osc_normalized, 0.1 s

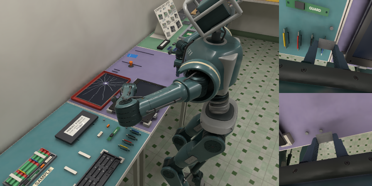R 250 -329 77, 0 -2 -100, -8 -100 2, 35. L 353 231 75, 1 1 -100, -9 -100 -1, 35. Base. Camera -59 1031 937, 33 -73 -60, -92 -40 -1

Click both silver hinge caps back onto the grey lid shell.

[0.029, 0.121, -0.001, 0.000, 0.000, 0.000, 1.00, -0.070, -0.121, -0.003, 0.000, 0.000, 0.000, 0.99, 0.000, 0.000, 0.000]
